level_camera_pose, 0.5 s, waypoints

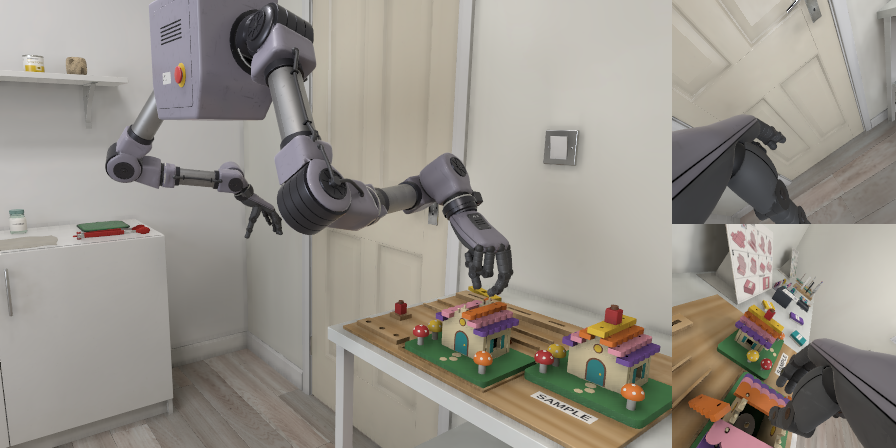R 281 285 914, 0 100 -1, 55 -1 -84, 25, tips 15 27 124, 22 67 125, 5 67 126, -11 40 66, -27 37 59. L -236 345 1661, -1 100 0, -80 0 -59, 96, tips 15 12 123, 26 -105 124, 5 -106 125, -16 -106 122, -40 -102 103. Base. Camera 1237, 0 18 98, 100 -1 0
R570571478500600499555499416025t500500500i500500500m500500500r500500500l500500500 L441586665499600500420500441096t500500500i500500500m500500500r500500500l500500500 B500500500

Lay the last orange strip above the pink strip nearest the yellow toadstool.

R571545478499600499555499416025i500501500l500500499 L441560665
